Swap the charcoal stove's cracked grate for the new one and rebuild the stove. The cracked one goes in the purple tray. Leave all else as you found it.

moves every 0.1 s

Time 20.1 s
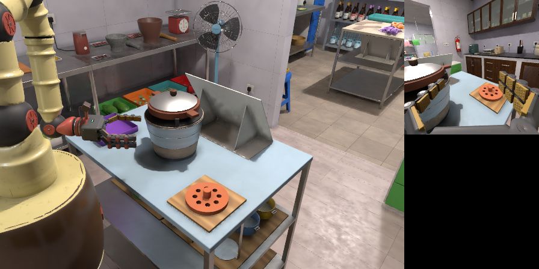C532 R449641474600506506506503400132e380533477

R499499499
B501496500
R500498498 B502486500
R501498497 B504472500
B506459500
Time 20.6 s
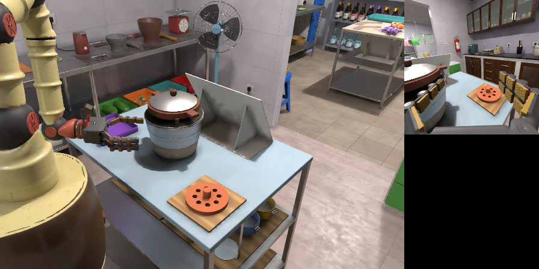C532 R453641469600506506506503400132e383533472

B509448500
B510441500
B510438500
B510438500
B509442499
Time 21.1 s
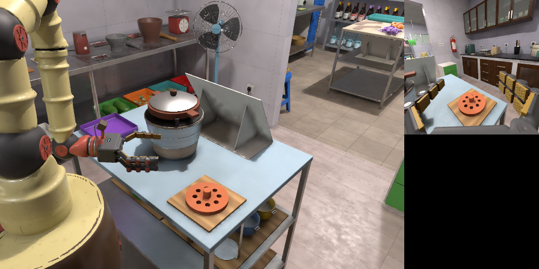C532 R472641442600506506506503400132e400533448

B508449499
B506460500
B504473500
B502487500
hold
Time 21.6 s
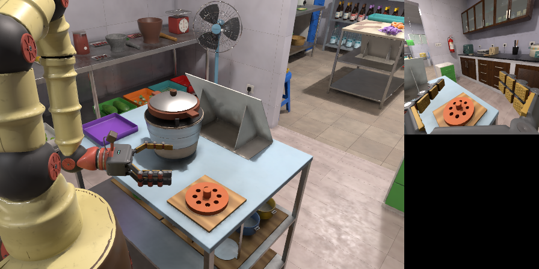C532 R481641430600506506506503400132e411533433

hold
hold
hold
hold
hold
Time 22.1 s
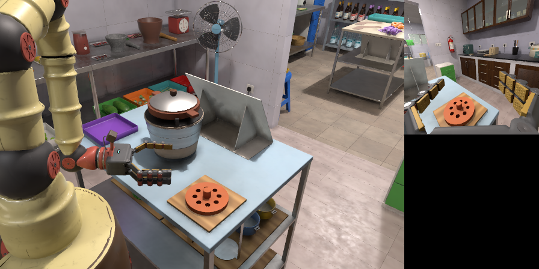C532 R480641430600506506506503400132e411533433

hold
hold
R501499501502504500460
R502499503503509501460
R504499506505514502460
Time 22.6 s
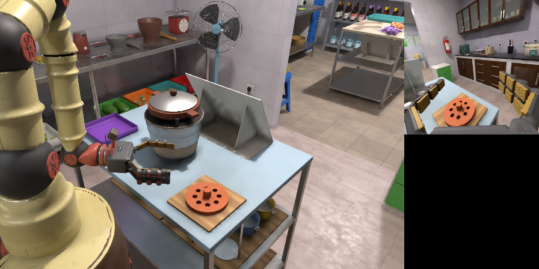C532 R481641431600507498498506400131e412532434

R504498508506517502500
R505498508506519502460
R504499508506518503460
R504499507507518503460
R504499507507518503460
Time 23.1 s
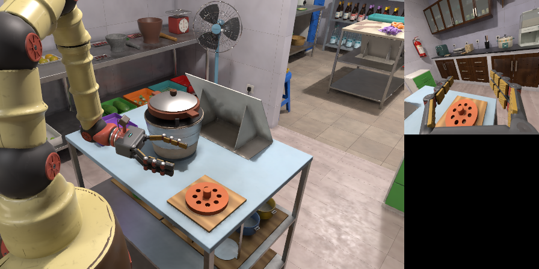C532 R483641436593514467465516408092e417530436

R504499507506518503460
R504499508506518503460
R504499508507518503465
R504499508507518504500
R504498508507517504500
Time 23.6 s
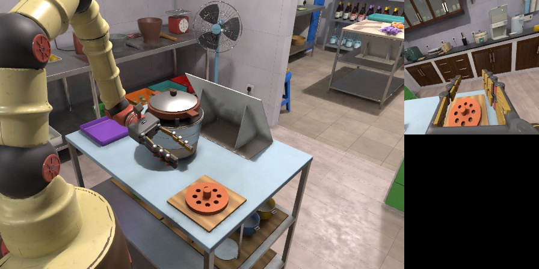C532 R485642441576526440435521427052e425529438

R504498508507517504500
R504499508507517505500
R504499508507517505500
R504499508508517505500
R503499508508517506500
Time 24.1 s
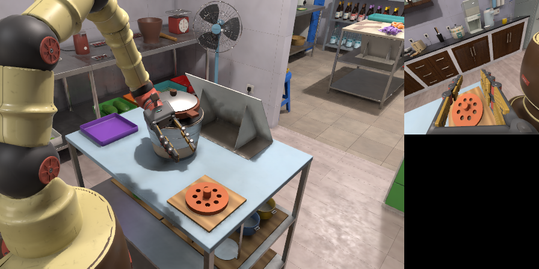C532 R487642446551540424414522453048e434529439

R503499508508516506500
R504499508508516506500
R503499508508516507500
R504498509509516508500
R503499509510515508500
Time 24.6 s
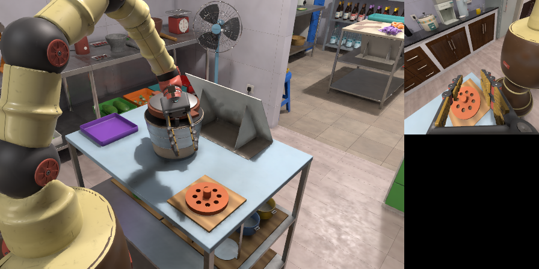C532 R489642452522557420402514483048e444528438

R504499508510514508500
R503499508510514508500
R503499509510514509500
R503499510511514509500
R503499509511514509500
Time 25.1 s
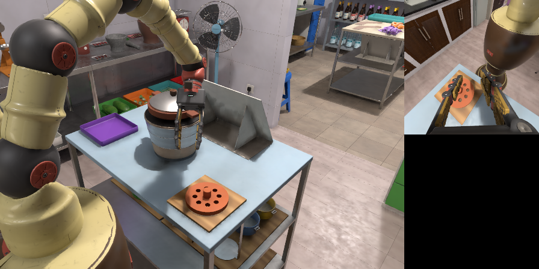C532 R491642457492571430400498509048e453528435

R504498509511514509500
R504499509511513510500
R504499510511513510500
R504499510511513510500
R504498510511513510500
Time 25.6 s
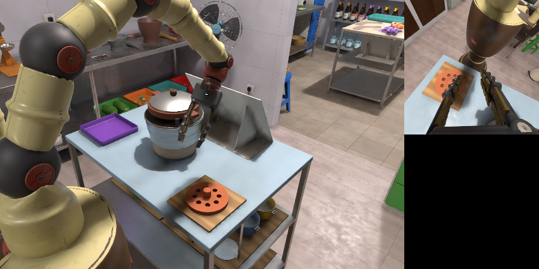C532 R493643463463578450408476530048e463529430

R503499510512512510500
R503499510512512510500
R503499510512512510500
R504498511513512510500
R505498511513511510500
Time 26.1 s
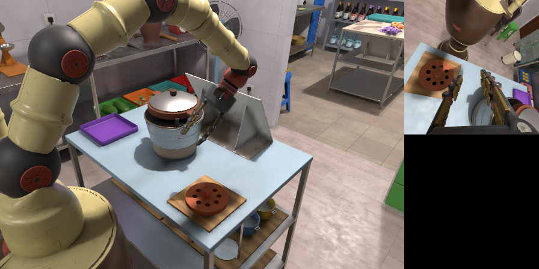C532 R495642470440577477422452541048e472531425

R505498511513511510500
R504499511513511510500
R504499512513512509500
R504499511513512509500
R504499511513512509500
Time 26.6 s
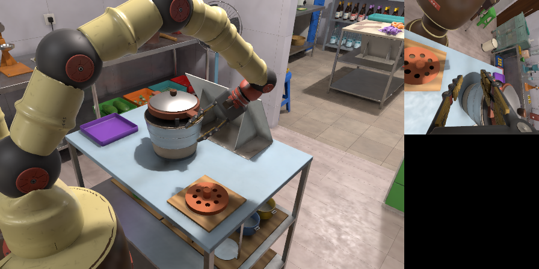C532 R498642477426566506441430542048e480535420

R504499511513512509500
R505499512513512509500
R505499512514512508500
R505500512514513508500
R505500512513513508500
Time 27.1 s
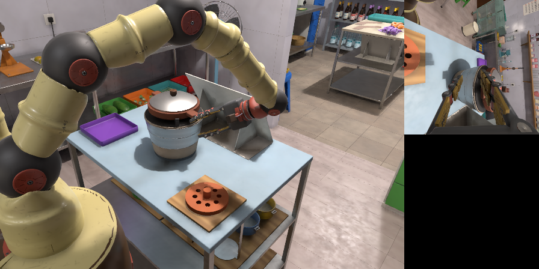C532 R501643484421549537462414534048e487540415

R505500512513513508500
R505499512513513508500
R504499512513513508500
R505499512513513508500
R505500512513512508500
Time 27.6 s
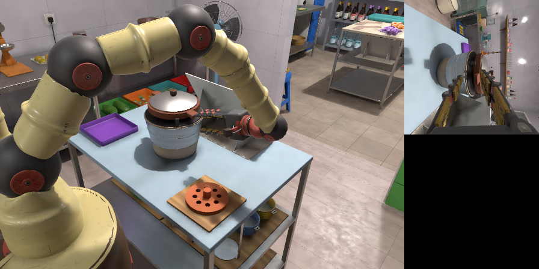C532 R504643492427526563483403520048e492546412

R504501511512512507500
R504500509510511506500
R502499506508508505500
R501499502505504503500
R500498500
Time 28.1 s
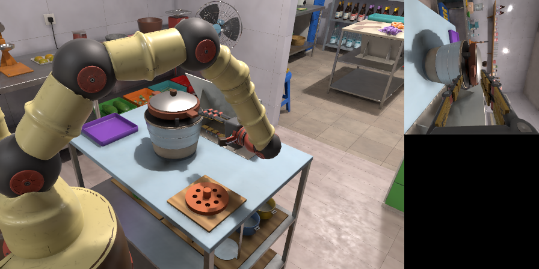C532 R506643496434510575493401508048e495553412

hold
hold
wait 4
R499497498
R498496497
hold
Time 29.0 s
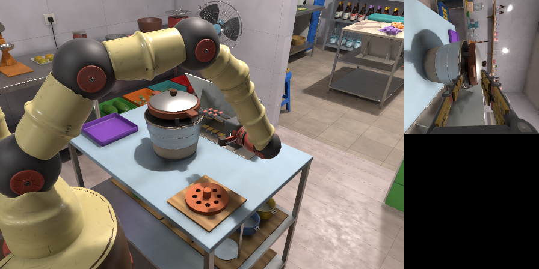C532 R506643495434510575493401508048e495552412

R499498498
hold
hold
R494498505
R486498513
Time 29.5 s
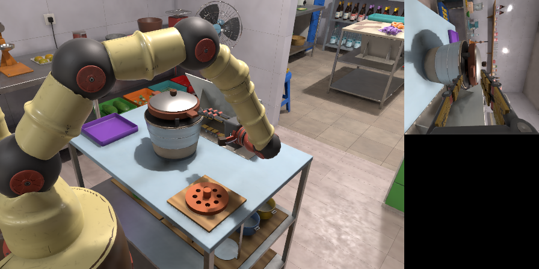C532 R505643496434510575493401508048e495552413

R481498519500499500500
R481498520
R483498518
R484498516
R485498515
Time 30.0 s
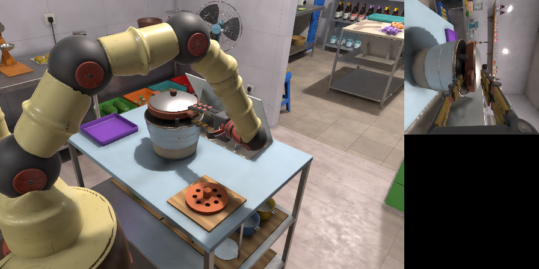C532 R496643506433510574493401508048e490551419

R485499515
R486498515
R487498514
R491498509
hold
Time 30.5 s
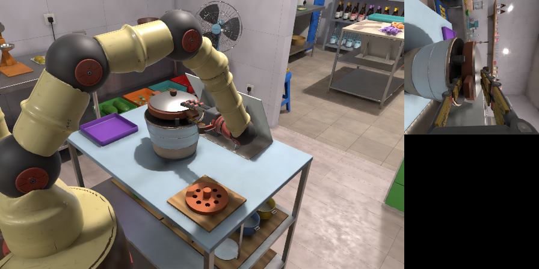C532 R489643514433510574493401508048e486551424

hold
hold
R500497498500500499460
R499497499500500499460
R499497499500500500460
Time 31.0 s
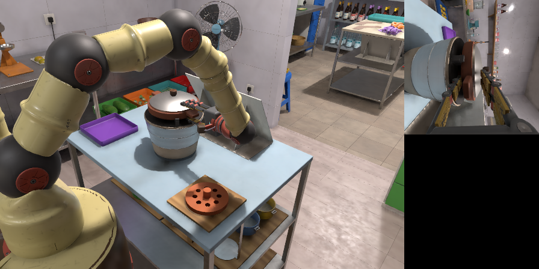C532 R489643514434511574493401508048e486550423

hold
hold
R499496499501500500460
R499497499500500500460
R499498499500500499460
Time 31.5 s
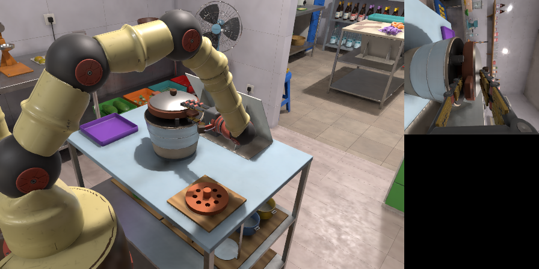C532 R489643514434509574494400507043e486551424

hold
R499498499499500499500
R499494499502500502500
R499490499506500505500
R498483499511500508460
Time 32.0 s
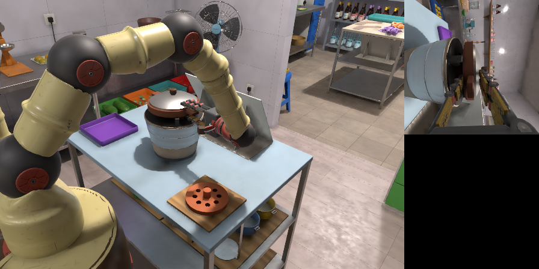C532 R489641514433504575498400503039e487553424

R500477498514500510500
R507475492515501510500
R515475485513503509500
R529481474509506506500
R539488466505509503500
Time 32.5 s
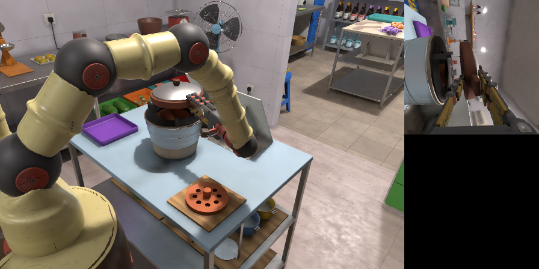C532 R495632509438481576512402485036e491557422

R544494462504510502500
R544496462504510502500
R542502464504509503500
R542506465504509502500
R541512466504509502500
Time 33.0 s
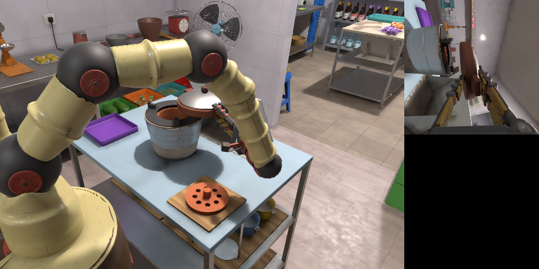C532 R519634491452481586509402484036e500559407

R541517466504509502500
R538524467504509502500
R536527469504509501500
R534531471504509501500
R533533472504508502500
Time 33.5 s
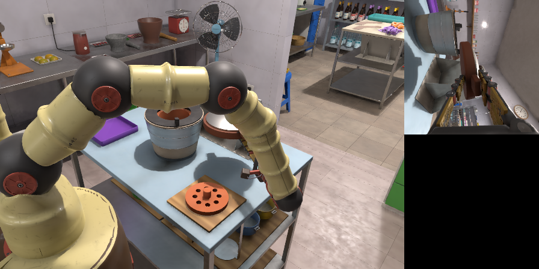C532 R540648475466481592506402482036e510572395

R532536473504507502500
R531537474504507501500
R530538474504508501500
R529539474504508501500
R529538475504507501500
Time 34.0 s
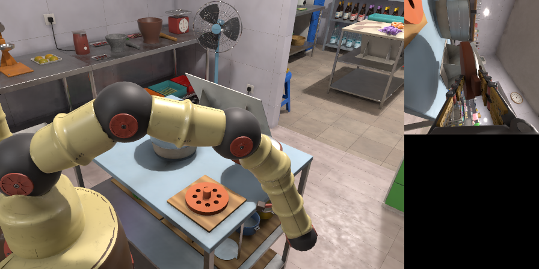C532 R558669461477481595504402481036e517593385

R528537477504507501500
R524531481504507501500
R517522486504505500500
R508508493504503500500
R501500499
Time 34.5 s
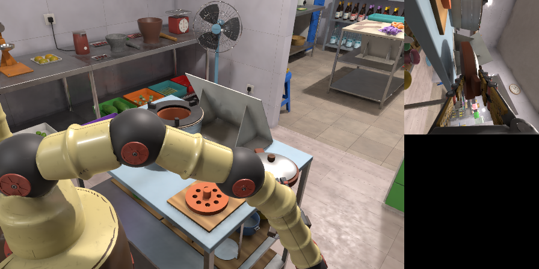C532 R569685452485481597503402481036e519611378

hold
hold
R499496501505500500500
R499496500506500500500
R499495500507500501500
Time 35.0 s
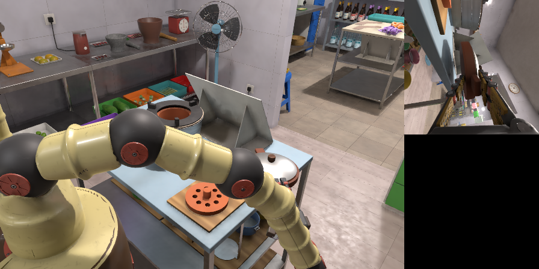C532 R569685453486480597503402480036e519612378

hold
hold
hold
R499496501505500500500
R499501501
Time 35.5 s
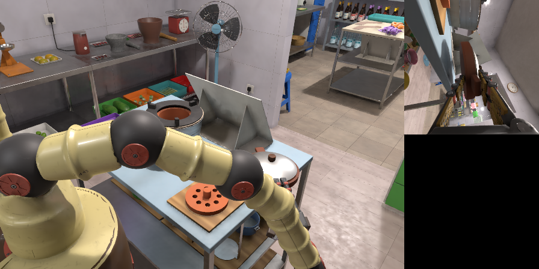C532 R569685453486478597503402478036e519613379

R498510501
R497517501
R496519501504501501500
R497516501
R498512501
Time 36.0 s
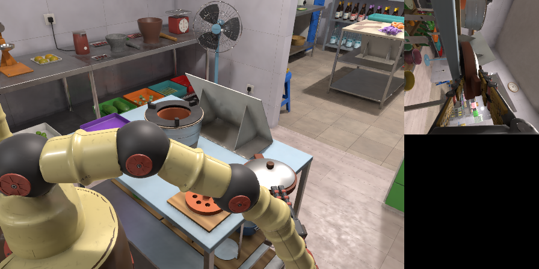C532 R569695453487477596504403478036e518623379

R498507501
hold
hold
R498501500498500500518
hold
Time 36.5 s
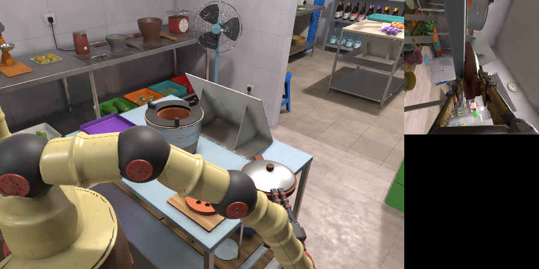C532 R569697453486478597503402478036e518626379

hold
hold
hold
hold
hold
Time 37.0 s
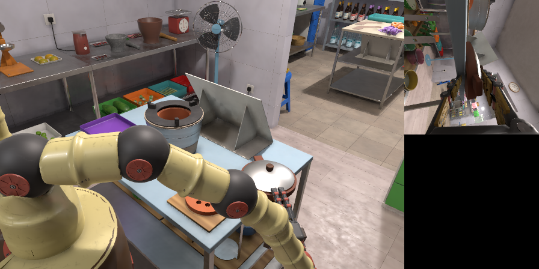C532 R569697453486478597504402478054e518626379

hold
hold
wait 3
R498498502
hold
hold
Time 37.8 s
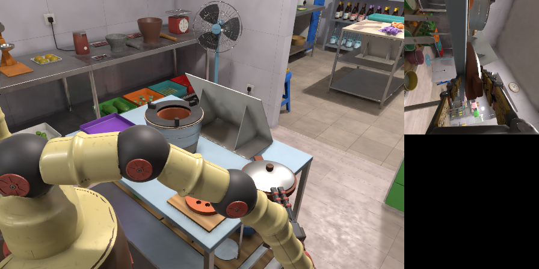C532 R568697453486478597504402478054e518626379

hold
R500498486
R502498472
R504498460
R503496457
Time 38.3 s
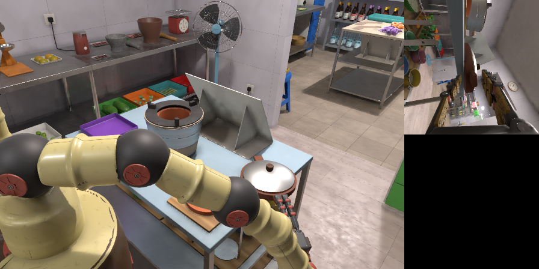C532 R570697441487478597504402478054e518627373

R501488459499499498500
R497476467497497496500
R491461485493494494500
R486450502491491492500
R484443512490490491500
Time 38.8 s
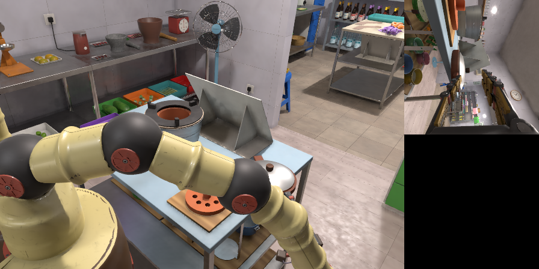C532 R567681431477489597496401488054e520608365

R483444513489490491500
R483443511489490490500
R483443511489489490500
R483443511489489491500
R484443512489489491500
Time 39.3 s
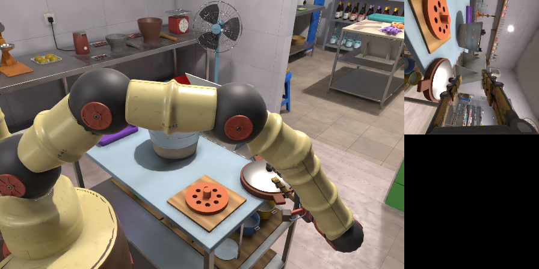C532 R559653436462512592480402505054e514571370

R484443512490489490500
R484443512490490490500
R483443512489490491500
R483443512489490491500
R482444512489489490500
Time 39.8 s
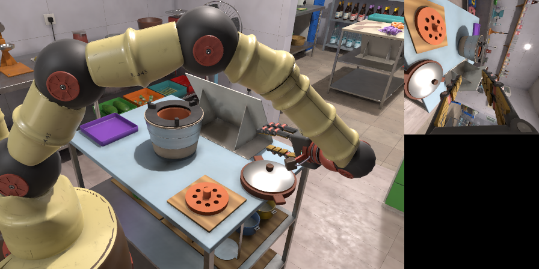C532 R551625442452536580461409517054e500541376

R481446513488488490500
R481451514488488489500
R480457515488488489500
R479463515488488489500
R479469514488488489500
